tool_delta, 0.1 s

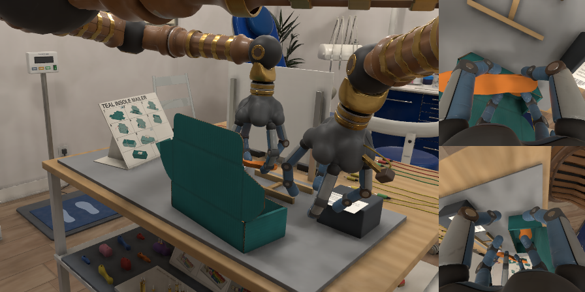R 206 327 744, -16 94 30, -94 -24 24, 70, tips 0 -45 179, 45 0 179, 0 44 179, -44 0 179. L 105 343 984, -3 100 -4, 92 4 39, 67, tips 0 40 176, 46 2 176, -2 -46 176, -41 2 176. Base. Camera 1308, 1 29 96, 100 -3 0

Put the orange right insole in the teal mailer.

R500500500500500500501t500500500i500500500m500500500r500500500 L473478501501500518485t499494498i497499499m501501500r511506496
